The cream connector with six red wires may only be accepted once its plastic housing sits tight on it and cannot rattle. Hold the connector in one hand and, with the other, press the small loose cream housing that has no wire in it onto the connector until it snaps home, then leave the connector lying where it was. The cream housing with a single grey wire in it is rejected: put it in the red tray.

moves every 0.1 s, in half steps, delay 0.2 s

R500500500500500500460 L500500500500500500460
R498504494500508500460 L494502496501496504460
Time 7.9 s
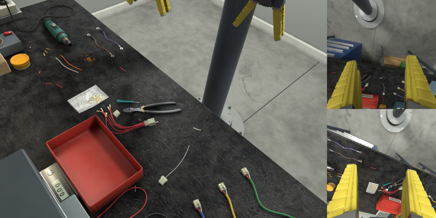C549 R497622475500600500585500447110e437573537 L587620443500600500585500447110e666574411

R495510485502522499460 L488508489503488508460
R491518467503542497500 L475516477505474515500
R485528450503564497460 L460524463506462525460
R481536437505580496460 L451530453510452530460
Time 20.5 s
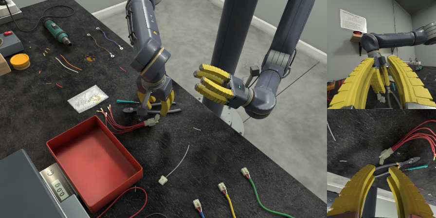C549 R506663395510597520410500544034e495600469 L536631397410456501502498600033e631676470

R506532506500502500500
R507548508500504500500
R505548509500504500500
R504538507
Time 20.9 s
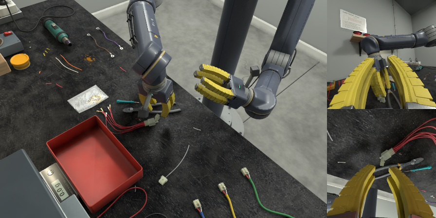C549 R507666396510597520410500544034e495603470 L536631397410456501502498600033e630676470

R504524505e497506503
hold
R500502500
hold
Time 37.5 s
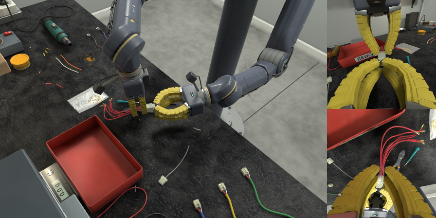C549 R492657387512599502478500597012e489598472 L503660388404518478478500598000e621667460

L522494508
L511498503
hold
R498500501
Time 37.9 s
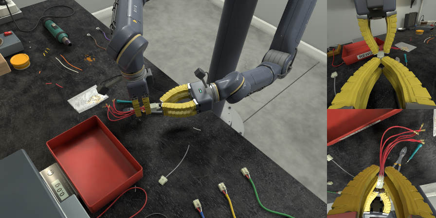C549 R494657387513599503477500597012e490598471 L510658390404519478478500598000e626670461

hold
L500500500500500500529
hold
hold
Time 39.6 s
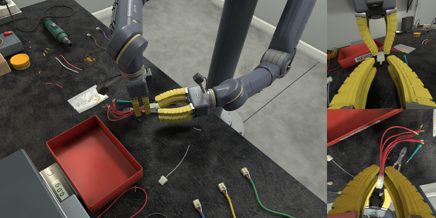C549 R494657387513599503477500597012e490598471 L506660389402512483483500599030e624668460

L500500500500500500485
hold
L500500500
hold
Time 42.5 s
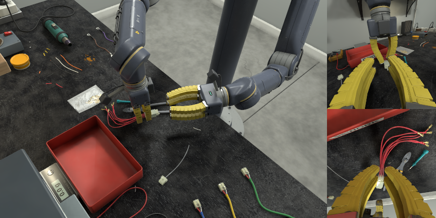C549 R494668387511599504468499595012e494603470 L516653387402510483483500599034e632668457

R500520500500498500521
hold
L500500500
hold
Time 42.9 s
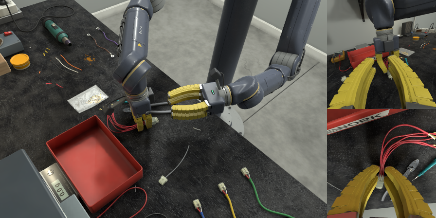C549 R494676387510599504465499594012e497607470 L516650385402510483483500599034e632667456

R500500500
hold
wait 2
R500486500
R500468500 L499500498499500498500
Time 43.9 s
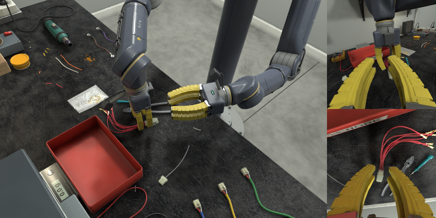C549 R494669387510599504465499594034e494604470 L516651384402512482482500598034e632667455

R494482506 L499514435513474477500e472476480
R492486507 L500516430513470475500
R492488509 L500516430513468475500
R491490509 L498518431513468477500
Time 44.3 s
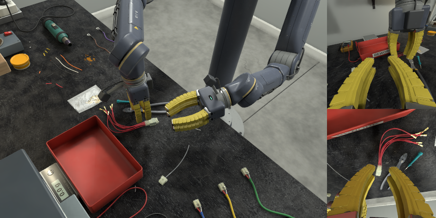C549 R493662388510599504465499594034e490600472 L516653373409526469467496594034e628663452

R494492506 L498516437511470477500e469458470
R495490504 L497514442510472480500e495444447
R494490506 L499512446510472480500e523418418
R492492507 L501514445508472480500e530398408
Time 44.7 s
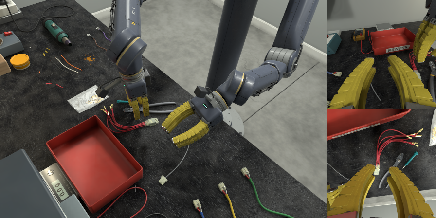C549 R491660390510599504465499594034e487599473 L516657360422543454447495585034e621656447

R494494506 L504518444509474482500e511392420
R496494506 L505528446509476484500e485408448
R496494506 L503534453508478485500e465430472
R497494503 L501536470505484490500e466456488
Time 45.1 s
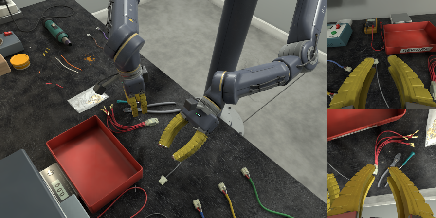C549 R490659391510599504465499594034e485599475 L516660348438555444432498573034e624637431

L501530485503490495500e480476496
L503520495e493490498
Le497496499
hold
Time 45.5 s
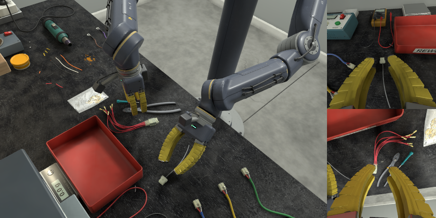C549 R490658391510599504465499594034e484598475 L516666343447560440425500566034e619627427

hold
L491510492
L482522483e460476505
L473528475e434462511
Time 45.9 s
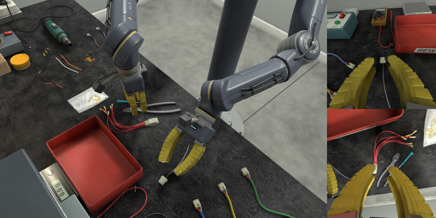C549 R489658392510599504465499594034e484598475 L516667342447560440424500566034e619627427

L473526471e418458521
L480522477
R498500501 L489512485
L496506493
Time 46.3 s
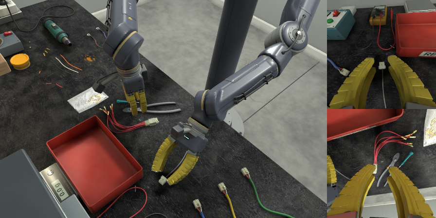C549 R489658392510599504465499594034e484598475 L511673337447560440425500566034e607621430

hold
hold
L500500500499500498482
hold
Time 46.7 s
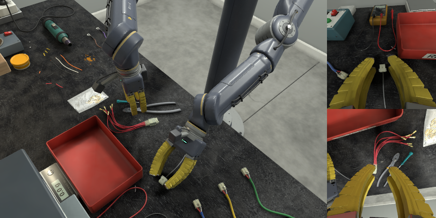C549 R489658392510599504465499594034e484598475 L510674336447560440425500566034e599618433

hold
hold
hold
hold
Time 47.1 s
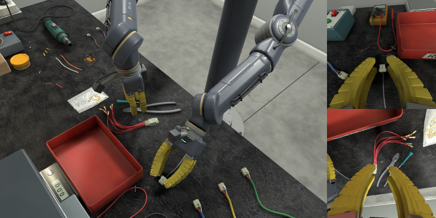C549 R489658392510599504465499594034e484598475 L510674336448560439425501566022e599618433

hold
hold
L501486502
L504470505502504499500
L515456512503514497500
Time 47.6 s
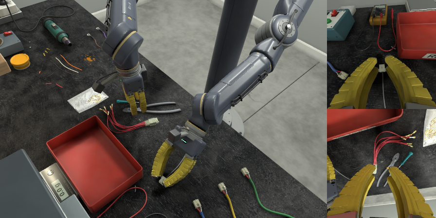C549 R489658392510599504465499594034e484598475 L510674336448560439425501566019e599618433

L528456527505526496500
L544470544506542494500
L558486559506554494500
L566496566506562494500
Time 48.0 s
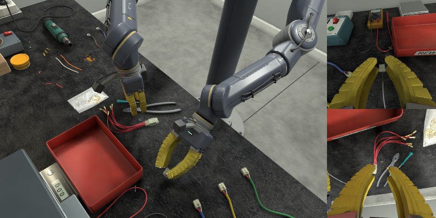C549 R489658392510599504465499594034e484598475 L513666339444562445430501572019e611618426

L570500569507566496500
L568498570506566498500
L568498570503566503500
L568498570503566508500
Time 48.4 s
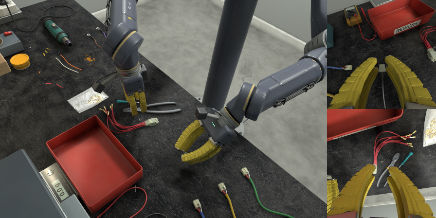C549 R489658392510599504465499594034e484598475 L527665353430567476468501595019e635619419

L566500566503564509500
L555510557502556512500
L545522546501544510500
L528538528502528506500
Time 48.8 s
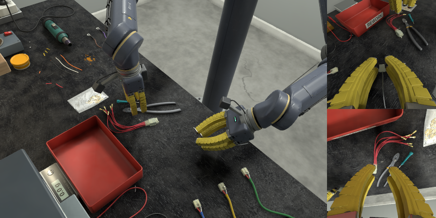C549 R489658392510599504465499594034e484598475 L540665367423564509511500599019e650621418

L513540513501514504500
L502532506501506502500
L503520501500502500513
L500508500
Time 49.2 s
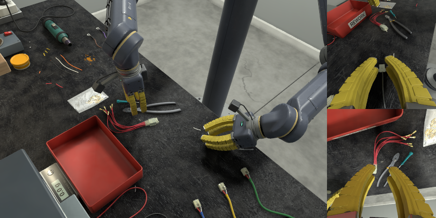C549 R489658392510599504465499594034e484598475 L545672372423560523528500596019e651624419

hold
hold
L502500499
hold
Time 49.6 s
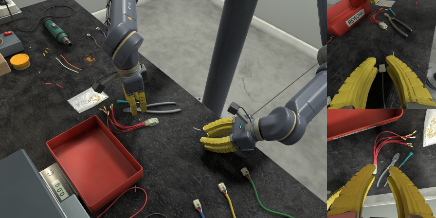C549 R489658392510599504465499594034e484598475 L545673372423560523529500596029e650625420

hold
hold
L500486500
R502500499 L500470500
R509500497497492499500 L504448501
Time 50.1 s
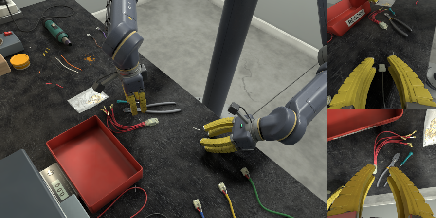C549 R489658392510599504465499594034e484598475 L545673372424560523529500596033e650625420

R519500494495478497500 L509438501
R536502488492456494500 L519440500
R553502482489436491500 L526454502
R564502477484422489500 L535468503
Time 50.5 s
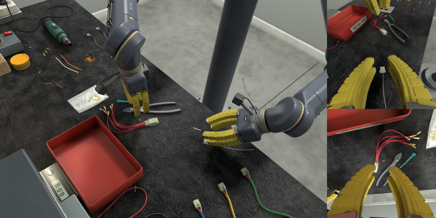C549 R492658391511599503456502590034e484598475 L547662372423560523528500596033e654622418

R570500475482416489500 L535474503
R570502475480414490500 L535478503
R573502473478412491500 L537478502
R572502476476414491500 L537476504
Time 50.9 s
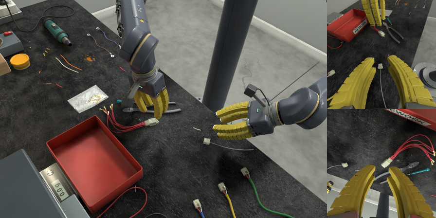C549 R505658386517599500416514552034e488598473 L553656373424560523528500596033e661618417

R571500474474414492500e531510485 L537476504
R571502474472414492500 L537478502
R571502474470414493500 L537478502e533498504
R571502474469414496500 L537478502
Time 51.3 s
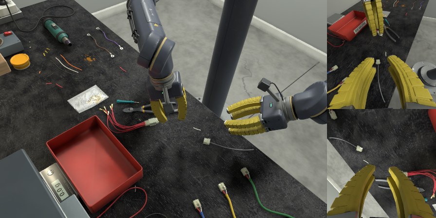C549 R520658381524597496403524491034e494599469 L561651373424560523528500596033e670616417

R571502474467416496500 L535478503
R571502474467416496500 L537478502
R570504477465418497500 L535478503
R562512477468428498500 L532480502
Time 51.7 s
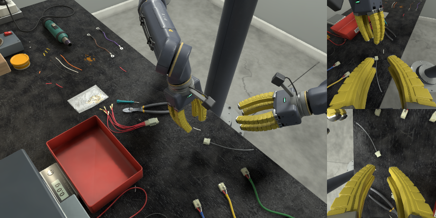C549 R535659376531595492428518433034e502600466 L568647374423560523528500596033e677615418

R549524482474442498500 L524484502
R530530488483464499500 L516490503
R515528495491482499500 L509496501
R506520498
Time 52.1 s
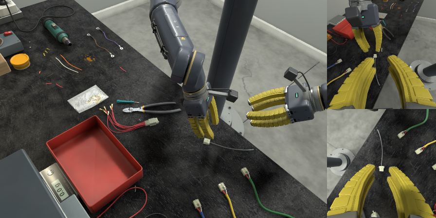C549 R546662372537592490467503406034e510602463 L574643375423560523529500596033e683613419

hold
R500500500
hold
hold
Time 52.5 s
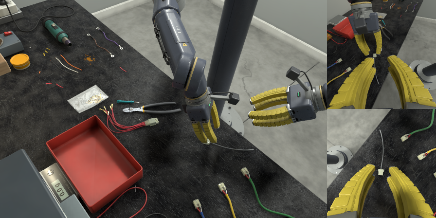C549 R548665371538592489472500404034e513604463 L575643375423560523529500596033e684613419

R506514498
R511530496
R517544494
R517544494
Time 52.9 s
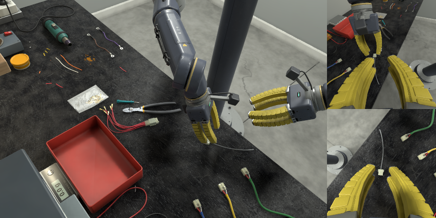C549 R548667371538592489471500404034e513604463 L575643375424560523529500596033e684613419

R514536497
R509522497
hold
R502502499
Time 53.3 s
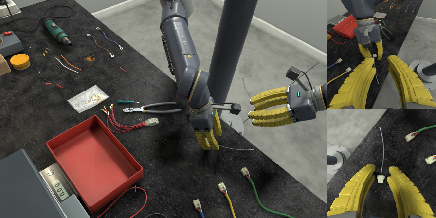C549 R551675370538592489471501404034e520608462 L575643375424560523529500596033e684613419

hold
R500500500498500501482
hold
R500500500500500500500
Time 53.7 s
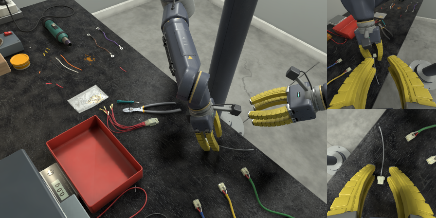C549 R551676370538592489471500404034e521608461 L575643375424560523529500596033e684613419

hold
hold
hold
hold
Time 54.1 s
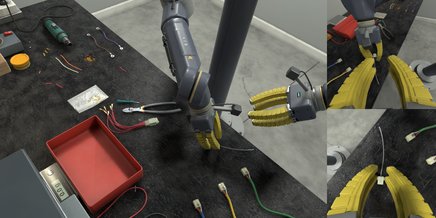C549 R551676370538592489471500404020e521608462 L575643375423560523529500596033e684613419

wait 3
R500484500
R500464500
R497432499
R491412499500502500500
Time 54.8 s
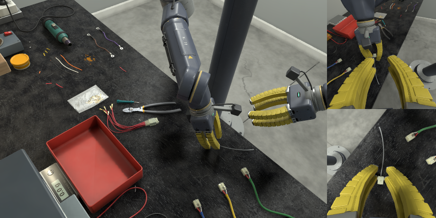C549 R552675370538592489471500404019e520608462 L575643375423560523529500596033e684613419

R470414499498508501500e450466508
R444434498497516503500
R413462493495526504500
R394480491492534503500
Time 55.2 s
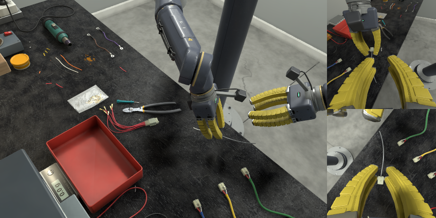C549 R549659370537592487469499405019e512601462 L575643375423560523529500596033e684613419

R381494491491536503500
R379498490489536504500
R379496490488538502500
R379496490488538502500
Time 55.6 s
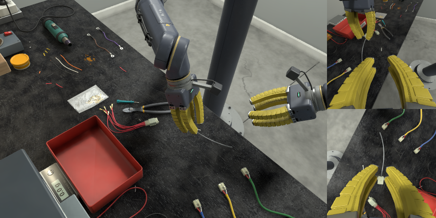C549 R529654368530592475449493414019e497600468 L575643375423560523529500596033e684613419

R377496491485538501500
R379496490485536499500e453520535
R377498491485536499500
R377498491484536497500
